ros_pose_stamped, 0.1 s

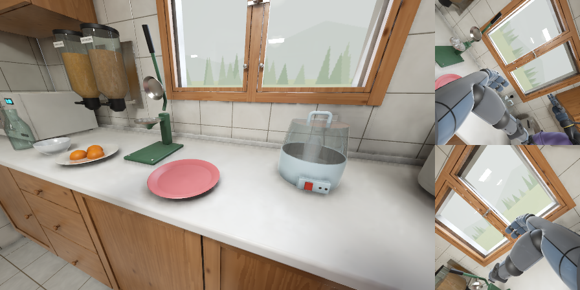R 438 -382 591, 89 45 -9, 45 -89 -4, 74, tips 17 -4 105, 26 85 107, 7 85 107. L 448 43 492, -32 -94 9, -91 33 25, 83, tips 17 11 104, 26 -92 107, 7 -92 107. Camera 227 -40 317, 85 -39 -35, -42 -91 0
right_pose: {position: {x: 0.4378, y: -0.3822, z: 0.5907}, orientation: {x: -0.720, y: -0.159, z: -0.654, w: 0.170}}
right_gripper: {position: 0.0742}
right_thumb: {thumb_x: 0.0169, thumb_y: -0.0044, thumb_z: 0.1054}
right_index: {index_x: 0.0263, index_y: 0.0854, index_z: 0.1067}
right_middle: {middle_x: 0.0072, middle_y: 0.0854, middle_z: 0.1067}
left_pose: {position: {x: 0.4482, y: 0.0428, z: 0.4922}, orientation: {x: 0.461, y: -0.493, z: 0.351, w: 0.649}}
left_gripper: {position: 0.0826}
left_thumb: {thumb_x: 0.0167, thumb_y: 0.0108, thumb_z: 0.1042}
left_index: {index_x: 0.0263, index_y: -0.0918, index_z: 0.1066}
left_middle: {middle_x: 0.0072, middle_y: -0.0918, middle_z: 0.1066}

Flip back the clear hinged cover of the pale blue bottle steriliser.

right_pose: {position: {x: 0.4415, y: -0.3972, z: 0.5680}, orientation: {x: -0.751, y: -0.188, z: -0.616, w: 0.143}}
right_gripper: {position: 0.0532}
right_thumb: {thumb_x: 0.0169, thumb_y: 0.0086, thumb_z: 0.1054}
right_index: {index_x: 0.0263, index_y: 0.0734, index_z: 0.1067}
right_middle: {middle_x: 0.0072, middle_y: 0.0734, middle_z: 0.1067}
left_pose: {position: {x: 0.4483, y: 0.0426, z: 0.4924}, orientation: {x: 0.461, y: -0.493, z: 0.350, w: 0.649}}
